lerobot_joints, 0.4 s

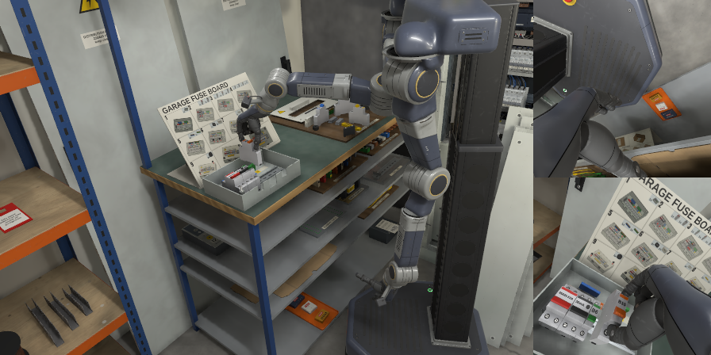R joints -77 74 83 81 -87 -59 35, 544 17 1017, 6 9 -99, 85 -52 0, 26, tips 14 18 124, 15 73 125, 7 45 63, -10 43 56, -22 41 51. L joints 37 -10 2 18 70 -37 48, 171 93 512, 72 -58 -38, 49 6 87, 96, tips 15 12 123, 21 -106 124, 4 -106 125, -13 -107 122, -28 -104 102. Torso joints 660. Base. Camera 162 1231 1616, 23 -84 -50, -97 -21 -10
{"right_j1.pos": -76.6, "right_j2.pos": 73.6, "right_j3.pos": 82.8, "right_j4.pos": 80.6, "right_j5.pos": -87.1, "right_j6.pos": -59.1, "right_j7.pos": 34.9, "right_grip.pos": 27, "right_thumb_x.pos": 14.1, "right_thumb_y.pos": 18.5, "right_thumb_z.pos": 124.2, "right_index_x.pos": 14.5, "right_index_y.pos": 73.0, "right_index_z.pos": 125.5, "right_middle_x.pos": 6.6, "right_middle_y.pos": 45.4, "right_middle_z.pos": 62.6, "right_ring_x.pos": -10.0, "right_ring_y.pos": 43.0, "right_ring_z.pos": 55.8, "right_little_x.pos": -21.7, "right_little_y.pos": 41.5, "right_little_z.pos": 50.8, "left_j1.pos": 37.3, "left_j2.pos": -10.2, "left_j3.pos": 2.0, "left_j4.pos": 18.1, "left_j5.pos": 70.0, "left_j6.pos": -37.1, "left_j7.pos": 47.7, "left_grip.pos": 100, "left_thumb_x.pos": 15.1, "left_thumb_y.pos": 12.0, "left_thumb_z.pos": 123.1, "left_index_x.pos": 21.1, "left_index_y.pos": -105.7, "left_index_z.pos": 124.2, "left_middle_x.pos": 4.0, "left_middle_y.pos": -106.2, "left_middle_z.pos": 125.3, "left_ring_x.pos": -12.5, "left_ring_y.pos": -106.9, "left_ring_z.pos": 121.6, "left_little_x.pos": -28.1, "left_little_y.pos": -104.4, "left_little_z.pos": 102.2, "t1.pos": 659.9, "forward.pos": 0.0, "left.pos": 0.0, "turn_left.pos": 0.0}

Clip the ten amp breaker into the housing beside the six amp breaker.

{"right_j1.pos": -77.0, "right_j2.pos": 68.3, "right_j3.pos": 87.2, "right_j4.pos": 79.2, "right_j5.pos": -83.7, "right_j6.pos": -53.6, "right_j7.pos": 38.0, "right_grip.pos": 11, "right_thumb_x.pos": 15.0, "right_thumb_y.pos": 34.4, "right_thumb_z.pos": 121.2, "right_index_x.pos": 16.5, "right_index_y.pos": 57.6, "right_index_z.pos": 122.2, "right_middle_x.pos": 6.6, "right_middle_y.pos": 45.4, "right_middle_z.pos": 62.7, "right_ring_x.pos": -10.1, "right_ring_y.pos": 43.2, "right_ring_z.pos": 55.6, "right_little_x.pos": -21.2, "right_little_y.pos": 41.0, "right_little_z.pos": 51.1, "left_j1.pos": 37.3, "left_j2.pos": -10.1, "left_j3.pos": 2.1, "left_j4.pos": 17.9, "left_j5.pos": 70.0, "left_j6.pos": -37.1, "left_j7.pos": 47.6, "left_grip.pos": 100, "left_thumb_x.pos": 15.1, "left_thumb_y.pos": 12.0, "left_thumb_z.pos": 123.1, "left_index_x.pos": 21.1, "left_index_y.pos": -105.7, "left_index_z.pos": 124.2, "left_middle_x.pos": 4.0, "left_middle_y.pos": -106.2, "left_middle_z.pos": 125.3, "left_ring_x.pos": -12.5, "left_ring_y.pos": -106.9, "left_ring_z.pos": 121.6, "left_little_x.pos": -28.1, "left_little_y.pos": -104.4, "left_little_z.pos": 102.2, "t1.pos": 660.1, "forward.pos": 0.0, "left.pos": 0.0, "turn_left.pos": 0.0}
